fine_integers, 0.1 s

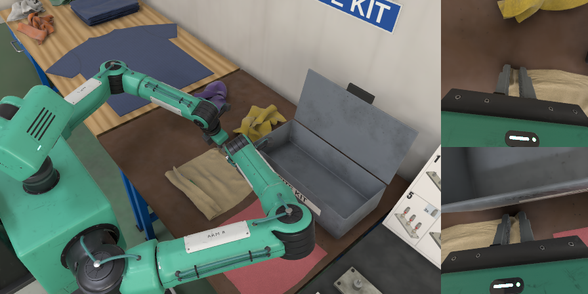R 652 -102 16, 40 -1 -91, -2 -100 0, 16. L 646 88 16, 32 -1 -95, -1 -100 0, 16. Base. Camera 49 -682 1012, 43 56 -71, 78 -62 -2
65201,-10178,1633,30715,-301,6480,1596,64562,8845,1593,30947,-177,5045,1575,0,0,0

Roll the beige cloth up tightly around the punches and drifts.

65158,-10139,1236,30718,-301,6465,1196,64617,8709,1196,30950,-177,5029,1175,1,4,1
